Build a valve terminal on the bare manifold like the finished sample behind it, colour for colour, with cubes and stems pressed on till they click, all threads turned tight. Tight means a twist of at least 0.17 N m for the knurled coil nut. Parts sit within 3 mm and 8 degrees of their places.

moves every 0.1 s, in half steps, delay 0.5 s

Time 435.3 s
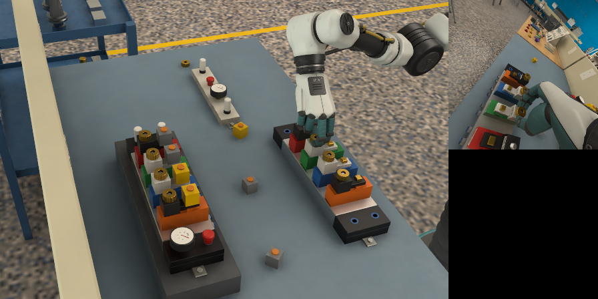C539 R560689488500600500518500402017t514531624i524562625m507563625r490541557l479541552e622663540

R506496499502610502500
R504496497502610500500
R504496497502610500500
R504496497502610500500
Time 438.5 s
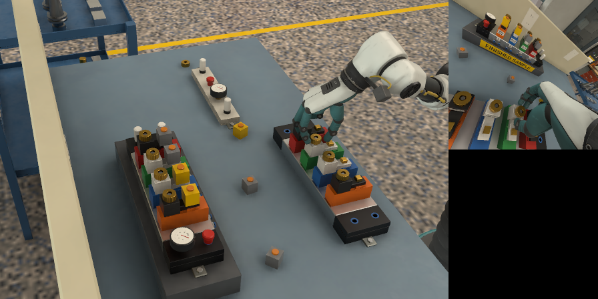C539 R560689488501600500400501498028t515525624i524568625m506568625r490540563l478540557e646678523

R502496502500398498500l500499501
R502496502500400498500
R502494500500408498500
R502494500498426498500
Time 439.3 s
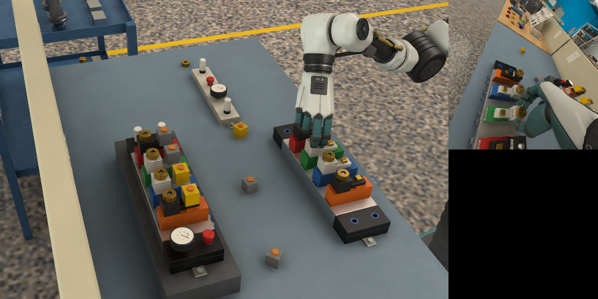C539 R560689488499600501491501400028t515525624i524568625m506568625r490540566l478539560e626670542

hold
Rt500505500i500495500m500495500
hold
Rt500505500i499495500m500495500
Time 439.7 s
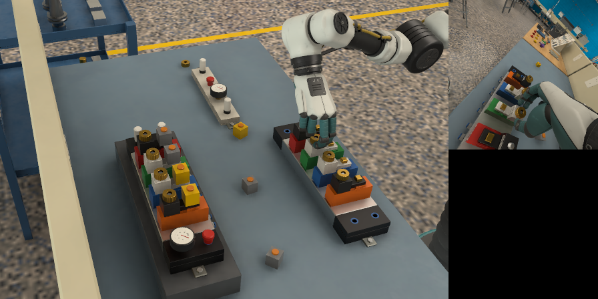C539 R560689488500600499527500404029t515525624i524568625m506568625r490540566l478539560e621661539

Rt501500500i499500500m500499500
Rt501505499i499498500m500498499l501500499
Rt501510497i499496499m500496498r500500497l501500497
Rt501513496i500495498m500494497
Rr500500497l501500497
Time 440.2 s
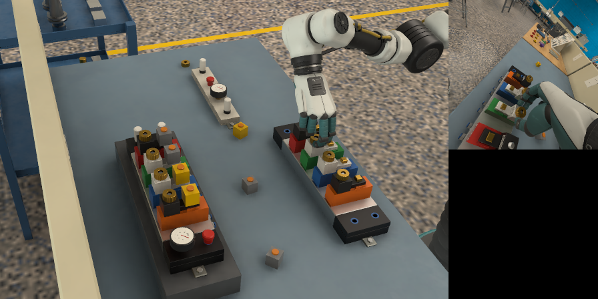C539 R560689488500600500527500404022t515528624i524565625m506565625r490540566l478539560e621661539

R504496499500510500500i499494498m500493498r500500497l501501497
R504496499500538500500r500500497
R504496499500568500500r500500497l500500498
R504496499500588500500r500500497l500500498
R504496499500598500500
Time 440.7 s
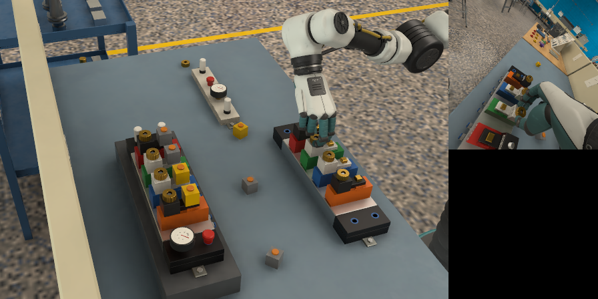C539 R560689488500600500527500404018t515531624i523563625m506564625r490540563l479539557e621661539

R504496499500602500500t501513496i499494498m500492497r500501498l500501498
R504496499500602500500t501515496i499493498m500491497
R504496499502604500500t502517495i499492498m499490496l500501499
R504496499502604500500r499501499l500501499
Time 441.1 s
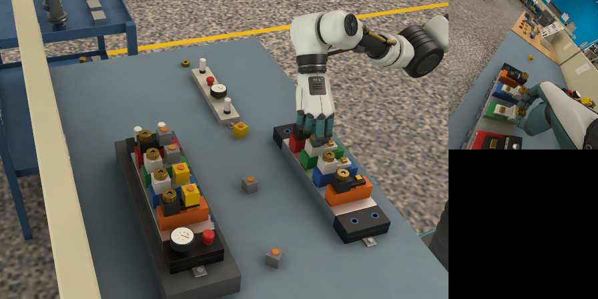C539 R560689488500600500502500400017t515531624i523562625m506564625r490540560l479540554e625667542

R504496499502604500500
R502496502502604500500r499501499
R502496502502604500500
R502496502502604500500
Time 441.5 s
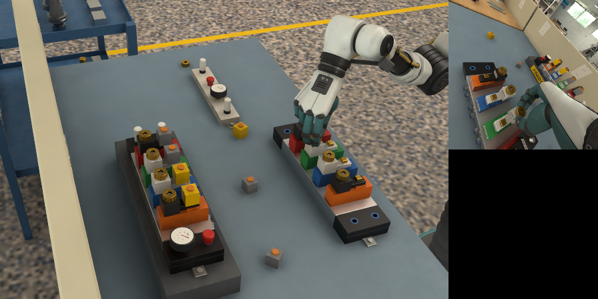C539 R560689488500600499437500423017t515531624i523562625m507564625r491541557l479540552e636678540

R502496502502606500500t505516495r500502499
R504496501502604500500
R505496503502602500500
R505496505502594498500t506515495m500488495
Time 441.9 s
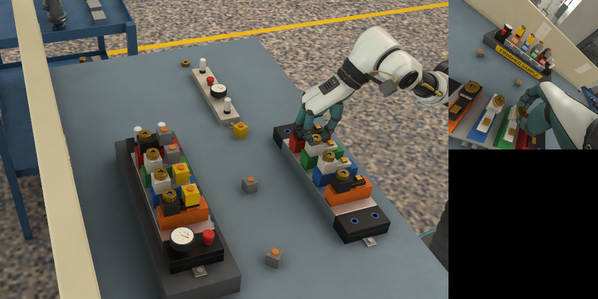C539 R560689487500600499401500486017t513532624i524562625m506565625r490542556l478541551e645679526

R505496503502580498500
R504496501502564500500
R504496501500558500500
R507496503500542498500t508516495i498492497
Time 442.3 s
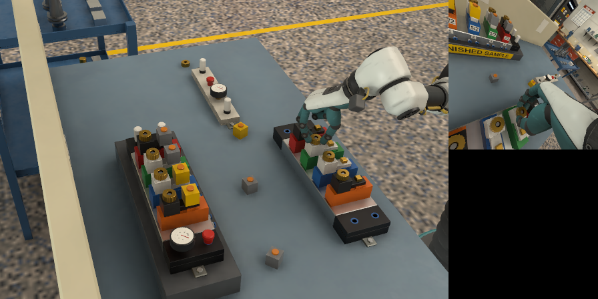C539 R560689487500600499412500548016t513532624i524561625m506565626r490543556l478541551e644670514

R507496503500522498500
hold
hold
Rt509516495m500490496
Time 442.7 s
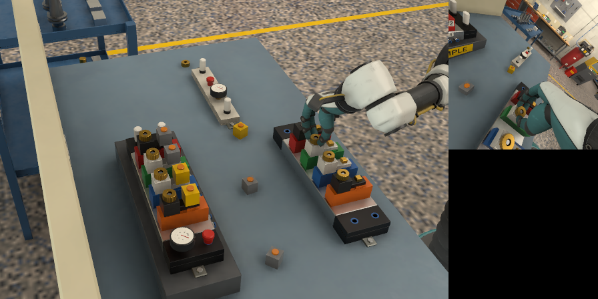C539 R559689487499600500461499592016t513532624i524562625m506564625r490543556l478541551e636653508

R506496501498496500500t505508498i499496499m500495498
R506496501498486500500t500499500i500501500m500501500
R504496501500466498500t500498500i500502500m500502500
R504496501500448498500t500496500i500504500m500504500
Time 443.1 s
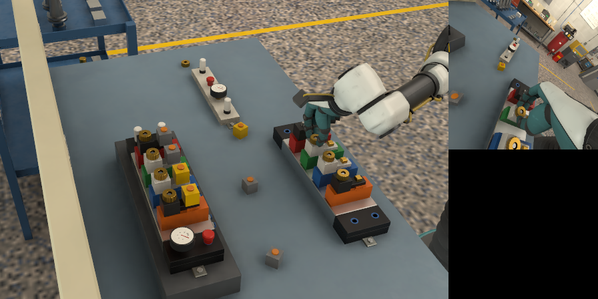C539 R559689487500600501479499598016t512532624i525562625m506564625r490543556l478541551e633644506

R504496501500438500500
R504498501500424502500
R504498499500408502500t501498500i499502500r500498504l500500503
R504498501500398500500t502498501l500499503
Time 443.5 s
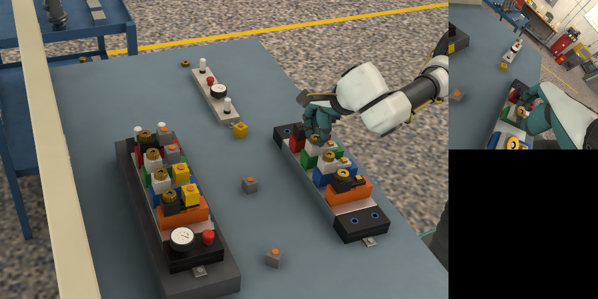C539 R560689487499600500472500596019t512530624i525564625m506565625r490543556l478541551e634648507

R504496501502392500500r500498507l501498506
R502494502502398502500t502499500r500500504l500499503
R502496502500414502500r500501503l500500503
R504496499500442500500r500500502l500500502
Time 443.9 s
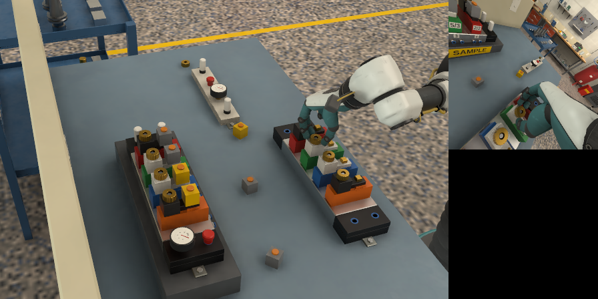C539 R560689488500600500430500571026t512527624i525567625m506569625r490543556l478541551e641663511

R504496499500472500500r500500502
hold
Rr500499501l501500501
Rr500499501
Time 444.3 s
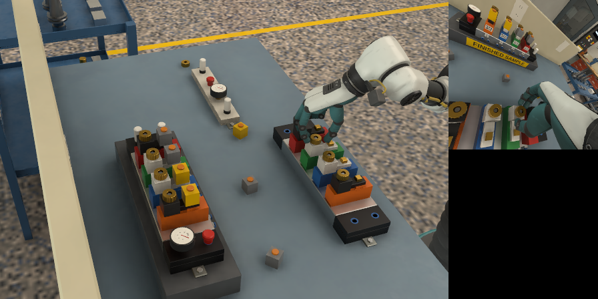C539 R560689488500600500400500506028t514525624i524568625m506569625r490541563l478540556e646676520

Rt500504500i500495500m500495500r500499501l501499501
hold
Ri500495500m500495500
Rt500503501i499500500m500500499
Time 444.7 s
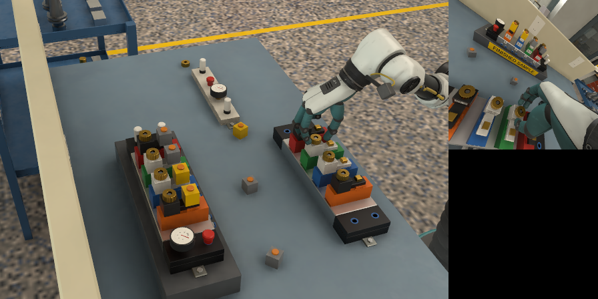C539 R560689488500600500401500487028t515525624i524568625m506569625r490541565l478540558e645679525

Rt500503501m500501500
Rt500501499i499497499m500497499
Rt501508497i499493498m500493498r500500498l500501499
Rt502515494i499489497m499489496r500500497l500500497
Rt502517494i499489497m499489496r500500497l501500497
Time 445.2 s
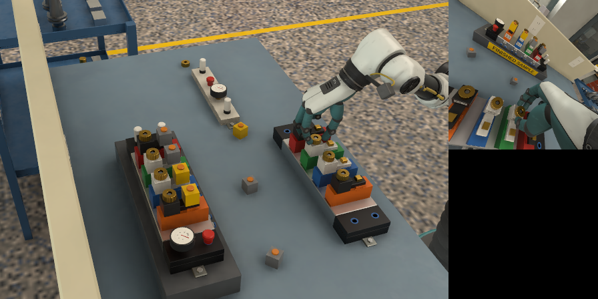C539 R560689488500600500401500488021t515529624i524565626m506565626r490540566l479539559e645679525

R504496499r500500497l501500497
R504496499500494500500r500500497
R504496499500468500500t501516495i498490497r500500497l500500498
R504496499500440500500r500500497l500500498
R504496499500424500500
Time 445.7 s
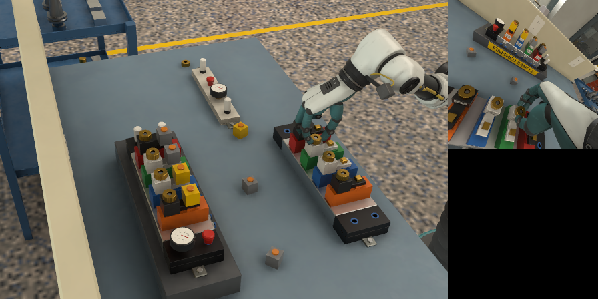C539 R560689488500600500401500488017t515531623i524563625m506563625r490540563l479539557e645679525

R504496499500426500500t498516495i498489497m501492497r500501498l500501498
R504496499500452500500
R504496499498488500500t494516495r500501498
R506496497498542498500
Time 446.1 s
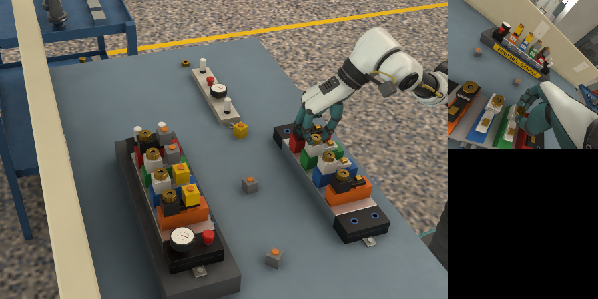C539 R560689488500600500404500474016t517532623i524564625m505563625r490540560l479539554e645679527

R506496497500588498500t493516495r499501499l500501499
R506498497500612500500
R504498499502616502500
R503498504502616500500t502515495i499493497m499488495r500502499l500501499
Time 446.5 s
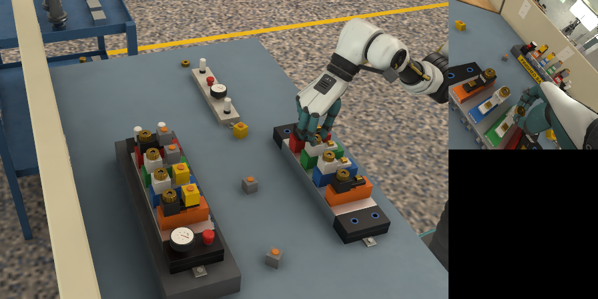C539 R560689488500600501422500438016t520532624i523564626m506562625r490541558l479540552e639680535

R503496506502616500500t507515496i499494498m499486495
R503496506502614502500
R505496503502612502500t511514496i498493498
R504496499500594502500t513514496m499490496
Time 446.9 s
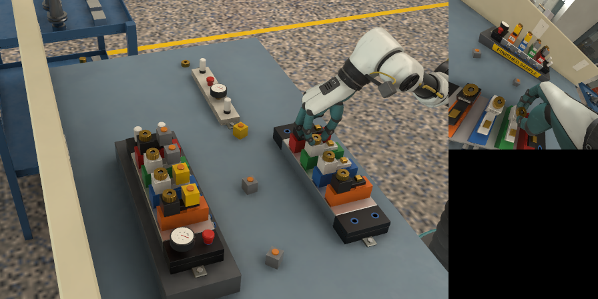C539 R560689487500600499400500492016t510532623i523561625m507566626r490541556l478541551e645679526

R503496495500574500500t514513496m500494497
R501496494500562500500t514510497i498492497m500497498
R501496496500558500500t514509497
R502496498500542502500t515511497i497491497m500493497
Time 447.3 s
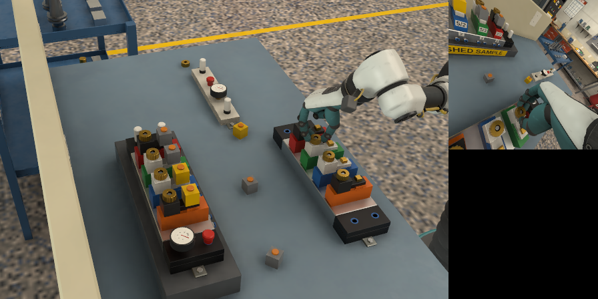C539 R560689488500600500424501565014t506533623i525562625m506562625r490543556l478542550e643669514

R504494499502522502500t515515496i497489497m499491497
Rt509516495
hold
R502496500i497488496
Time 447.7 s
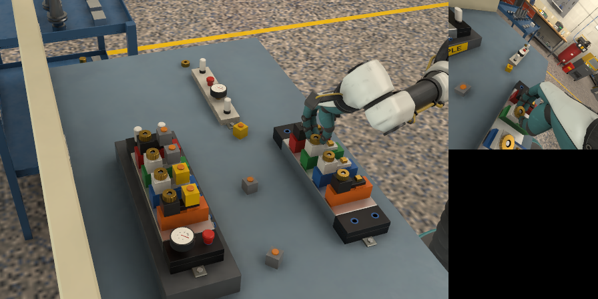C539 R560689488500600500466501594014t507533622i525562625m506562624r490543556l478542550e636653508

hold
hold
R502496500498498502500t506511497i498492497m500495498
R502496500498490502500t501503500i500498500m500499500
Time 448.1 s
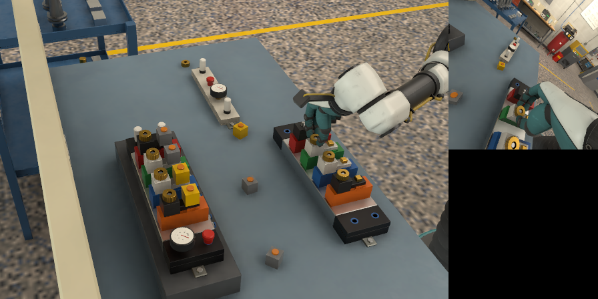C539 R560689487500600500479500598016t514532623i524564626m505562625r490543556l478542550e633644506

R502496500500468502500t500498500i500501500m500501500
R502496500500448502500t500497500i500503500m500504500
R502496500500434502500t500496500i500503500m500504500
R504496499500424502500t500497500
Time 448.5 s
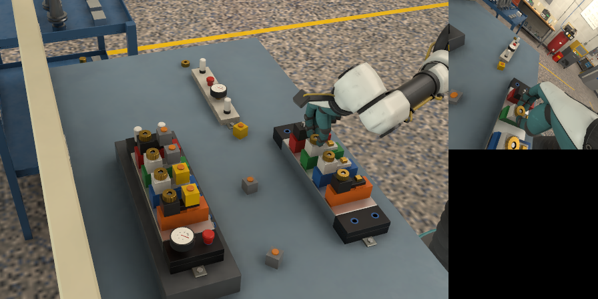C539 R560689487500600500478500598016t513532623i524564626m505562625r490543556l478542550e633644506

R504496501502416502500t500499500i500502500
R505496503502414500500
R504494501500420500500
R504496501500434502500t501499500m501501500r500499502l500499501
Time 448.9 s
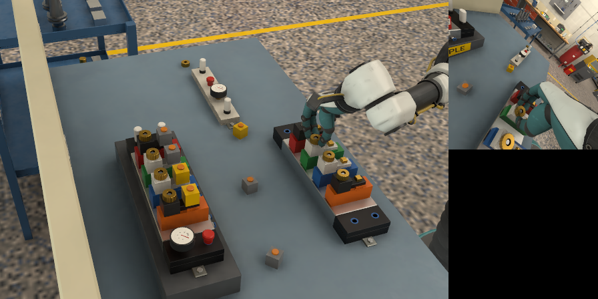C539 R560689487500600499454501589022t513529624i524567626m505565625r490543556l478542550e637654508

R502496502500452502500m501502500r500498506l501498505
R502496500500476500500t501498500r500499505l501497504
Rt501499501l500500504
R504498499t501499501r500498504l500500502
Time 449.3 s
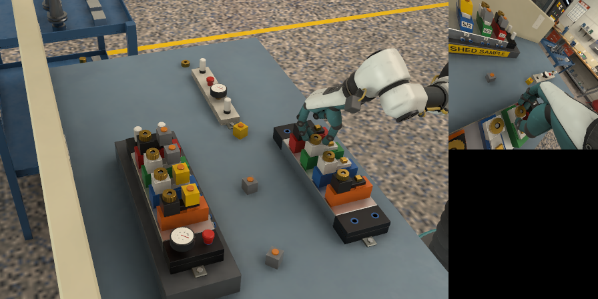C539 R560689488500600500412500548026t513527624i524569626m505567625r490543556l478542550e644670514

hold
Rr500499503l500500502
Rr500500502
Rt500506500i500493500m500496501l501499503
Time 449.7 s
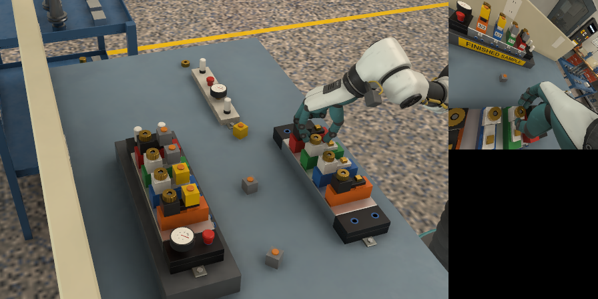C539 R560689488500600500402500521028t514526624i524569626m506568625r490542561l478539555e646675519

Rl501499502
Rt500505500m500495500
Rt500502499i499496499m500498499
Rt501510497i499493498m500495498r500501499l500500499
Rt502518494i498489496m500492496r500500497l501500497
